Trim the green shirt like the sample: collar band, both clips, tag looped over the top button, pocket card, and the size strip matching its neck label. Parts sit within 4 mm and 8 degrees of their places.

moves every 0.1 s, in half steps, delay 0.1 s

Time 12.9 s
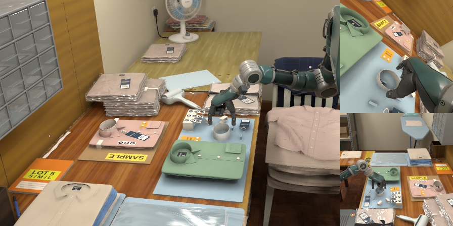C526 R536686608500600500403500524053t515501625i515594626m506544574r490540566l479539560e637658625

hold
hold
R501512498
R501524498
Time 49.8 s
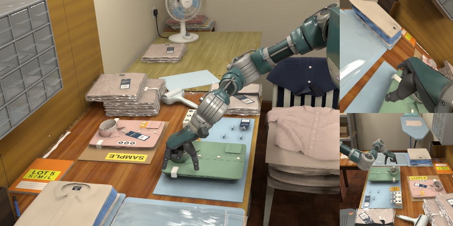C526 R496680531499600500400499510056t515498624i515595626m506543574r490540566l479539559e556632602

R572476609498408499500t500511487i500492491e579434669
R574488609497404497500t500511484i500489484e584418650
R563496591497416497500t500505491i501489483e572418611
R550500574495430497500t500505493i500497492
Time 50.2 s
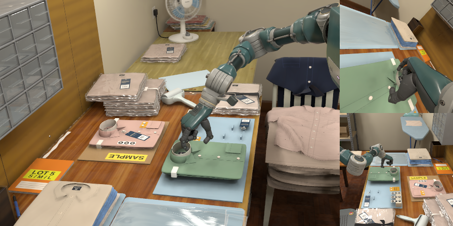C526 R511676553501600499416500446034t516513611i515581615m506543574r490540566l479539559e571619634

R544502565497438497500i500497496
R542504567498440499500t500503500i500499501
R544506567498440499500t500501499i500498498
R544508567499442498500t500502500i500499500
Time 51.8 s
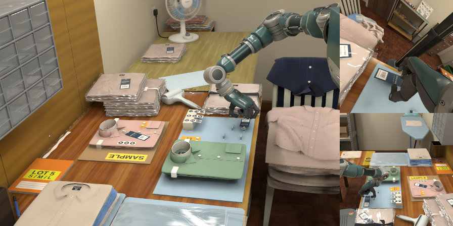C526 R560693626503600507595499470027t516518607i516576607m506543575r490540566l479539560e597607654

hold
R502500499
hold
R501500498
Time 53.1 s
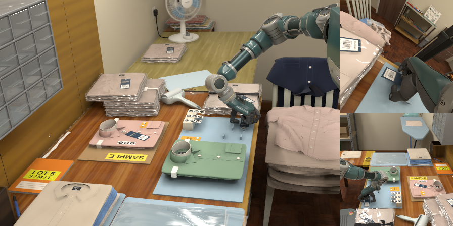C526 R561700628504599511597499477027t516518607i516576607m506543575r490540566l479539560e596611652

hold
Ri501495501
Ri500495501
Rt500501500i500495500
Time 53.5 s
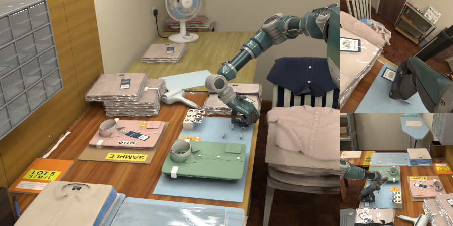C526 R561700628504599511597499477019t517523607i517571608m506543575r490540566l479539560e596610652

Rt500497499i500499499
Rt500500499i501498498m500500498r500500498l500501498
Ri500499499m500500497r500500497l501500497
Rt500503500i500497500m500500497
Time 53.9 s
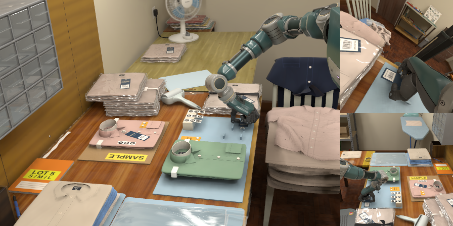C526 R561700628504599511597499477019t517521606i517568607m506543574r490540565l479539559e596610652

Rt500502500i500497500m500500497r500500497l500500497
Rm500500497r500500497
Rm500500497
Rm500500497r500501498l500501498
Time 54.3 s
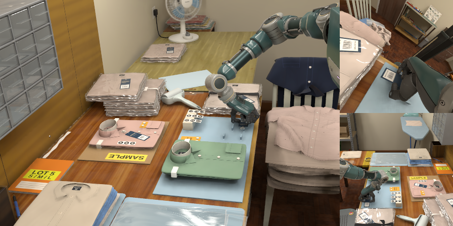C526 R561699628504599511597499477018t517522606i517568607m506543570r490540562l479539556e596610652

R501496498m500501498
R501490498
R501482496500502500500
R500476492500506500500
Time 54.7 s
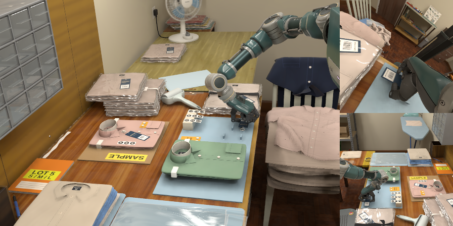C526 R561698628504599511597499477018t517523606i517568608m506544567r490541560l478540554e596610652

R490476470502520499500
R479478443504536499500
R468478415506554498500m500500501l501500501
R460476395506568498500e469510483
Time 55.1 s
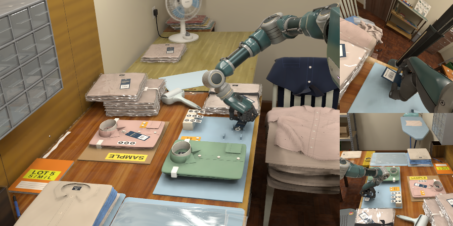C526 R557693620507599512591499459018t517523606i517568608m506544567r490541560l478540554e595610652

R457474383505574497500e468512481
R457474381505578495500e473510484
R457476381503578495500
R457476381503578495500
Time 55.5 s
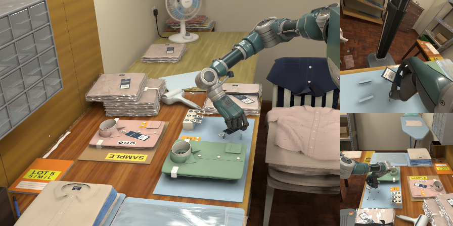C526 R548688596516598510556499417018t517523606i517568608m506544568r490541560l479540555e588612648

R457478381501580496500
R457482381501580496500t499501499
R457486383500580494500m500500499e479506485
R457492381498580494500l500500499
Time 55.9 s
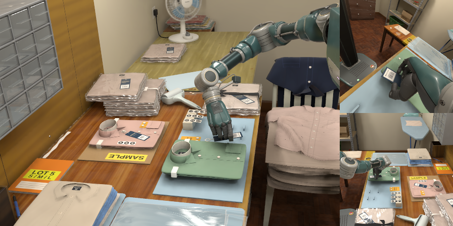C526 R538684571524597499501499400018t517523606i517568608m506544568r490541560l479540555e584616645

R458500387499576496500
R462510394497572497500
R473520420498554499500
R485532450498534501500
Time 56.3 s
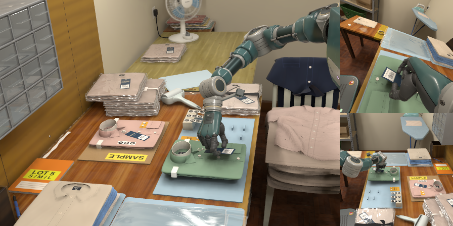C526 R529684548525596485449499414018t516523606i517568608m506544567r490541560l479540554e577618639

R493526475499516502500
hold
hold
hold
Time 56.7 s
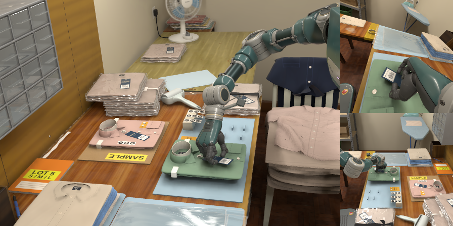C526 R527688543523596481441498420018t516523606i517568608m506544567r490541560l479540554e575621636

hold
hold
R502502499
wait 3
R499500498501502504500
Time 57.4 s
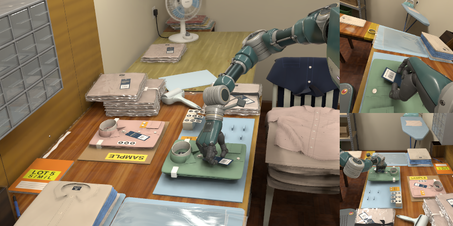C526 R527689543522596482441498419018t516523606i517568608m506544567r490541560l479540554e575622636

R499502498502502508500
R504502499503502510500
R504502499503502510500
R501506498502502508500
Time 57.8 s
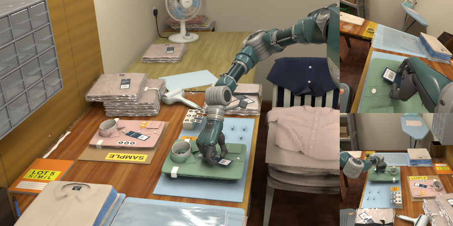C526 R527689543518597483440497420018t516523606i517568608m506544567r490541560l479540554e576622637

R501508498m500500501l500500501
Rt500501500i500499500m500500501l500500501
Rt500499500i500501500m500500499l500500499
Rt500498500i500502500m500500499l500500499
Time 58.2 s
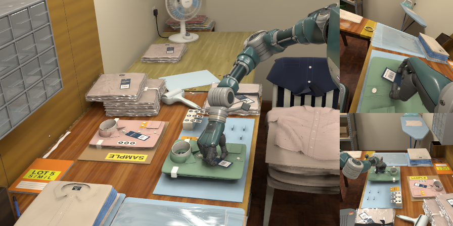C526 R526690543514598483439495421018t516523606i517568608m506544568r490541560l478540555e577622637

Rt500497500i500503500
Rt499496500i499505500m500500501r500500501l500500501
Ri499505500m500500503r500500502l500500502
hold
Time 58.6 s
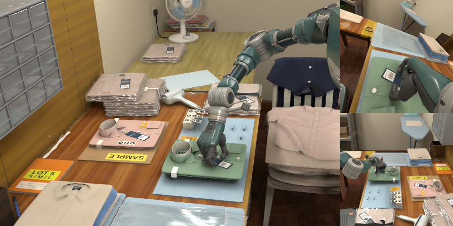C526 R526690543514598483439495421023t516520606i517571608m506544567r490541560l478540554e577622637

hold
R501490498t501500500
R501480498e495484505
R501482498t501501500m500499502r500500502l500500501e497486505
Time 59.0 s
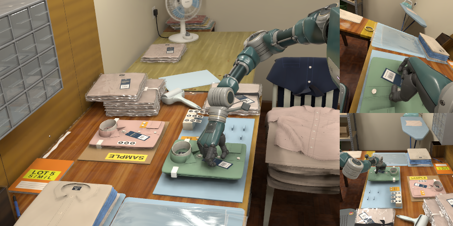C526 R526690543515598483439495421026t515518606i516575608m506544570r490541562l478540556e577622637

Rm500499503l500500502
R504500499m500500503
Rm500500502r500500502
R502498501500502500500t500502500i500497500m500500502r500499502l501499502
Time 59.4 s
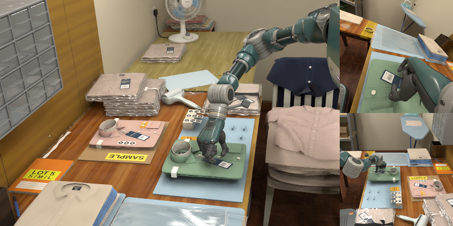C526 R526688543514598483439495421025t516519606i516575608m506543572r490541564l478540557e576620638

R496488518502516501500t501508500i501491500
R491480537505532503500t501511500i501489500
R484480566507556504500i501495500
R478486590510576506500t500503500i500499499
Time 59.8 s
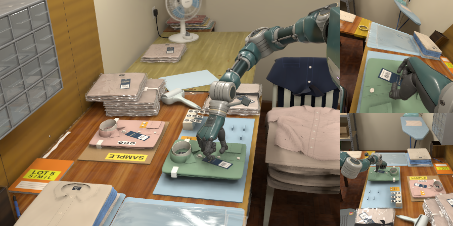C526 R525686548512598483430496428015t517525606i517567608m506543574r490540566l479539559e579620640

R472492607512590505500t499496500i500497499m500500498r500501499l500500499
R467500612513596503500i500498500m500501500r499500500l500500501
R465510612515598500500t500501500i500497500
R465518610516596498500m500500501r500500501l500500501e504520493
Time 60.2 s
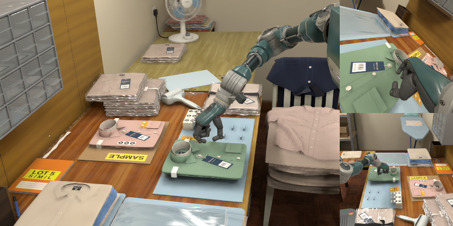C526 R520684570500599487402498482013t517526606i518564607m506543573r490540565l479539559e592622646

R468532606514590496500t501504500i500499500e490522484
R469544595511582495500t500500499i500498500e481528476
R480550567509560496500t500501499i500497499m500500498r500500498l500500498
R491546536507532496500t500499500i500499500m500500501r499500500l501500500
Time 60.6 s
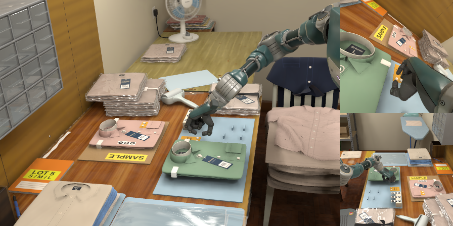C526 R512690593497600497411499546009t517529606i518563608m506543574r490540566l479539560e591627644

R499530513503514497500t500502500i500498499m500500499r500500499l500500499
Ri500502501m500500501r500500501l500500501
R501502498
hold
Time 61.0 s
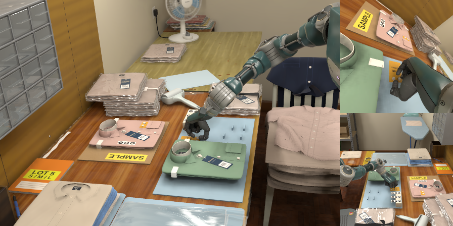C526 R511697599499600500420500560007t517530606i518562607m506543573r490540565l478539559e590630641

hold
R501508496
R501516496501498498500
R501518498
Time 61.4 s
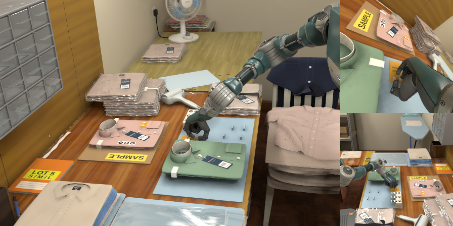C526 R511698598499600500420500559007t517531606i518563608m506543574r490540566l478539560e590631641

R501514498
R501508498
hold
hold
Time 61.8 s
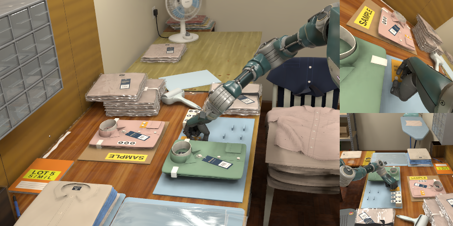C526 R511700598500600500419500559007t517531606i518563607m506543574r490540566l478539560e590632640

Rt501502501i500498501
Rt500504501i500496501
hold
Rt500504500i500495501
Ri500495501
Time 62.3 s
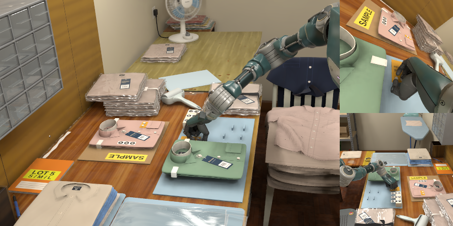C526 R511700598500600500419500559003t517534607i518560608m506543574r490540566l478539560e589632640

Rt500497500
Rt500498499i500499500
Rt500501498i500498498r500500499l501500499
Rt501504498i501497498m500500497r500500497l501500497
hold
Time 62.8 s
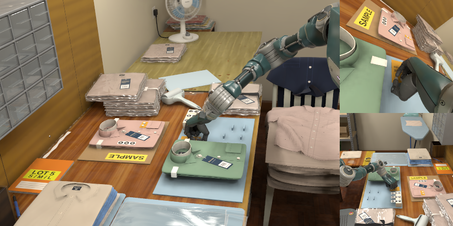C526 R510700599500600500419500559001t517533606i519556607m506543574r490540566l478539560e589632640

Rt501504499i501496499m500500497r500500497
Rm500500497r500500497l501500497
Ri500495498m500500497
Rm500500497r500500497
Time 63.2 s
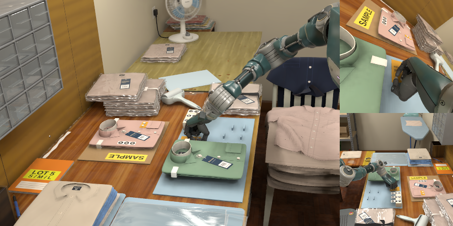C526 R511700599500600500419500559000t518534606i519556607m506543570r490540562l479539556e590632640

Rm500500497r500500497l500500498
hold
R505500497t501504498m500500497r500501497l500501498
R505492497
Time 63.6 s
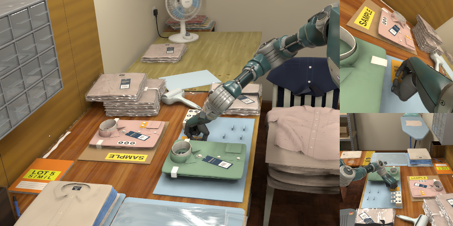C526 R511700598500600500419500559000t517534606i519556607m507543567r490540559l479539553e589632640

R505468497500494500500
R503442495500486500500m500501498r499501499l500501499
R503428489500462500500
R505424480500434500500e522436544
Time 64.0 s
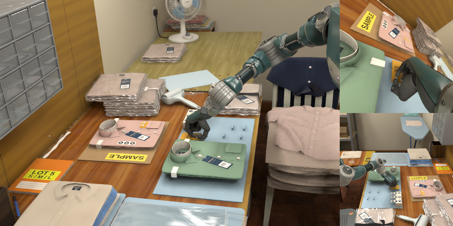C526 R511694598500600500416500555001t518534606i519556608m507544564r490541557l479540552e590629642

R508436475498414501500m500501499r500502499l500501499e529430546
R509452473498404499500e527436539
R509470473498406499500
R507480473498412501500e506456517
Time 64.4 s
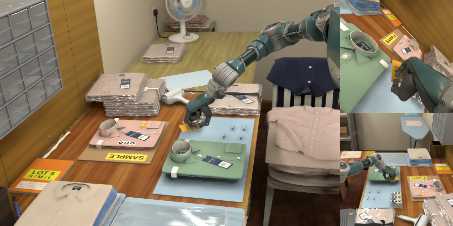C526 R512681593501600501400501500001t518534606i519556608m507545563r490543556l478542551e595616650

R506486476498418501500e494460510
R505490478498422501500e486474502
R505494478498424501500
R507498478498422501500
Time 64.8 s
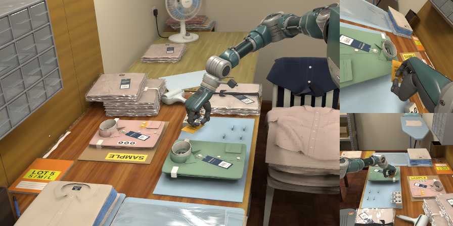C526 R514678589501600501419501442001t518534606i519556608m507545563r490543556l478542551e594608652

R506500476501420502500
R508504475501416502500
R507506471498408501500
R509510471498400501500
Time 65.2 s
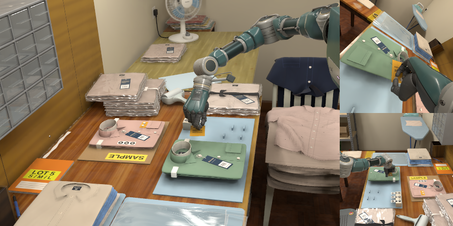C526 R514678584499600501464501407001t518534606i519556608m507545563r490543556l478542551e588610649

R508514469499396502500e427522443
R508520469499398502500e425518435
R507526471501402502500e427520428
R506530476501412502500e439516431
